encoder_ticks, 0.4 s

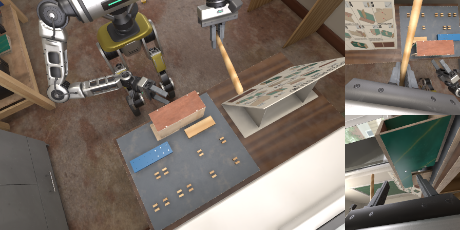R joints 32 36 -82 117 -59 -48 6, 426 6 112, 85 53 1, 2 0 -100, 71. L joints 99 60 -69 120 -90 97 44, 426 226 315, 40 -7 -92, -26 -97 -4, 12. Torso joints 387. Base. Camera 754 -88 806, -33 11 -94, 47 88 -6
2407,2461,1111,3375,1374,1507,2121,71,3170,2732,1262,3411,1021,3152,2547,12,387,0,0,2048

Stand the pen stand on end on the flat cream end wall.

2410,2448,1112,3357,1374,1512,2122,71,3170,2732,1263,3411,1022,3153,2547,0,387,0,0,2048
